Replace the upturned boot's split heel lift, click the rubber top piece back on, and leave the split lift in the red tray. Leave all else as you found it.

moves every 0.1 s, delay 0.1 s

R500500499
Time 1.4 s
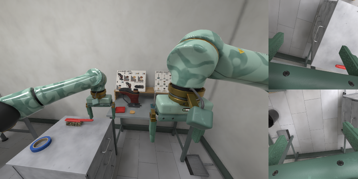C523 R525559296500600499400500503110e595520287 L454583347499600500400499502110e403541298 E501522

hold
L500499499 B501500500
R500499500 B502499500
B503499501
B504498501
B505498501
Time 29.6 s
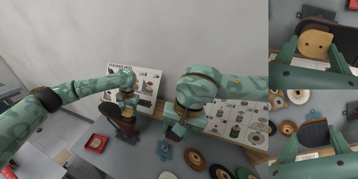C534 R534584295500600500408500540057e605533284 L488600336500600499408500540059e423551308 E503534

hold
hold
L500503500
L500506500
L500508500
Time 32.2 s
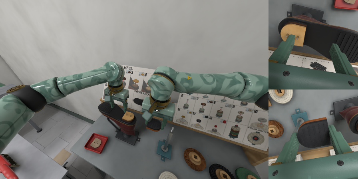C534 R518591311501600499408501540057e590536294 L472593338500600501408500540070e412548305 E503534

R463513534 L444488502
R464513534 L444488502
R463513533 L443489502
R465512532 L445489502
R470510528 L451490501e475499480
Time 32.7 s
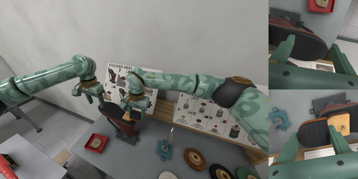C534 R499598329501600499408501540057e567540301 L443587339500600500408500540070e390545294 E503534

R478508521 L463492501500499500500e482501484
R485505513 L476494500e489501490
R492502507 L487496500
R497501503
hold
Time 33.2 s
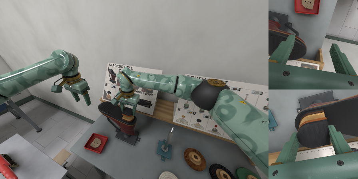C534 R490601337500600500408501540057e553542302 L428583340501600500408500540070e382545287 E503534

hold
hold
hold
R501502499
R501505499
R501508500
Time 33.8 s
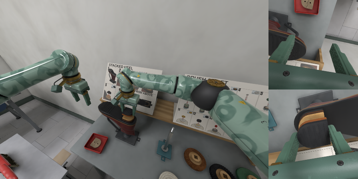C534 R490602337500600500408500540057e553542302 L428583340500600500408500539070e382544287 E503534

R500508500
R500507499
R500506499
hold
R500501500
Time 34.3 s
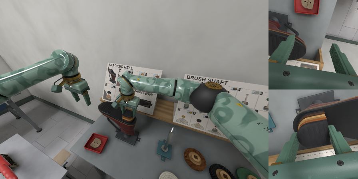C534 R490606337500600500408500540057e553544302 L428583340500600500408500539070e382544287 E503534

hold
hold
R500499499500501500510
R500499499500501500507
hold
R500498500
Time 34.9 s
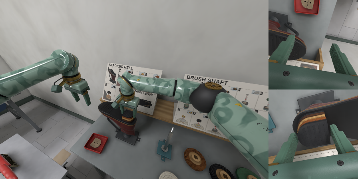C534 R490606337500600500409500540064e553545302 L428583340500600500408500539070e382545287 E503534

R500496500
R500495500
R500496499
hold
hold
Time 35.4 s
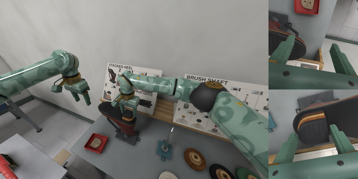C534 R490604337500600500409500540064e553544302 L428583340500600500408500539070e382545287 E503534

R501499500500500500477
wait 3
R500500499
R500502499
R500504500
R500506500
R500507500
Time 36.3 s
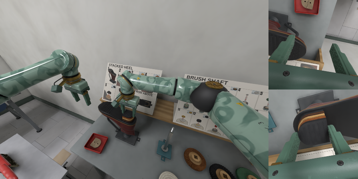C534 R490604337500600500409500540056e553544302 L428583340500600500408500539070e382544287 E503534

R500508500
R500507500
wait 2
R500504500
R500502500
R500499500
R500497500
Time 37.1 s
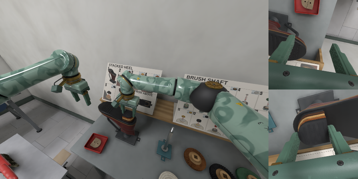C534 R490605337500600500409500541056e553544302 L428583340500600500408500539070e382545287 E503534

hold
hold
R500497500500500500518
hold
hold
